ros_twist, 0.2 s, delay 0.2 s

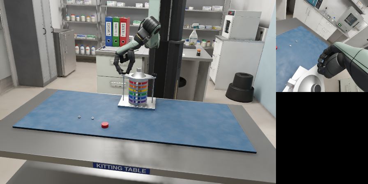R 503 109 193, 1 0 -100, 46 -89 1, 15, tips 17 39 148, 32 74 150, 7 71 149, -14 52 67. Base. Camera 1317 778 510, -75 -53 -38, -59 81 4

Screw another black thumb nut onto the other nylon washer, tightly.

twist: {linear: {x: 0.001, y: 0.000, z: 0.006}, angular: {x: 0.00, y: 0.00, z: 0.00}}
gripper: {position: 0.019}
thumb: {thumb_x: 0.002, thumb_y: -0.012, thumb_z: 0.002}
index: {index_x: 0.001, index_y: 0.010, index_z: 0.001}
middle: {middle_x: 0.000, middle_y: 0.010, middle_z: 0.002}
ring: {ring_x: 0.000, ring_y: 0.000, ring_z: 0.000}
cmd_vel: {linear: {x: 0.000, y: 0.000}, angular: {z: 0.00}}
